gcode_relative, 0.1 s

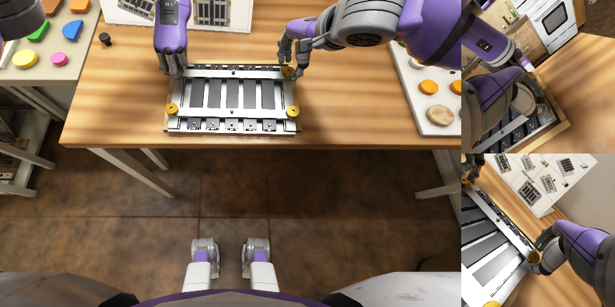R 493 -137 58, 0 0 -100, 96 28 0, 39, tips 15 20 124, 24 74 125, 6 73 126, -10 40 66. L 500 127 50, 0 0 -100, 99 -11 0, 17, tips 20 -30 124, 25 -62 125, 5 -62 125, -10 -43 56. Base. Head 0 69. Camera 132 0 433, 36 0 -93, 0 -100 0

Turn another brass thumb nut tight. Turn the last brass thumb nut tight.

T1 G91 G1 X-0.2 Y0.0 Z-3.5 A0.1 B0.0 C0.3 S39.0
T2 G91 G1 X0.0 Y0.0 Z0.0 A0.0 B0.0 C0.0 S2.0
